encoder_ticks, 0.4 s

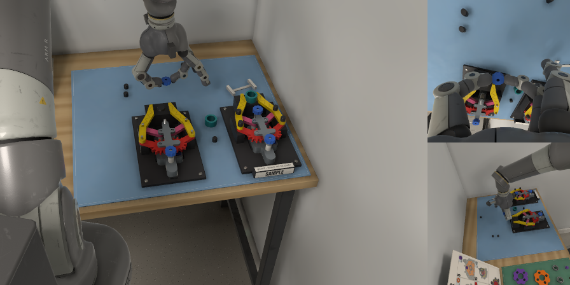R joints -22 49 -39 86 15 64 15, 690 -46 888, 3 -4 -100, 54 -84 5, 21, tips 0 -25 157, 30 95 176, 0 20 160, -30 96 176. Torso joints 734. Base. Camera -263 -258 1658, 70 6 -71, 14 -99 5
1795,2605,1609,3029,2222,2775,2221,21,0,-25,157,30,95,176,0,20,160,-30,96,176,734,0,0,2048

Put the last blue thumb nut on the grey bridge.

1875,2512,1738,3129,2148,2677,1828,6,0,-21,156,30,96,176,0,13,157,-30,95,176,734,0,0,2048
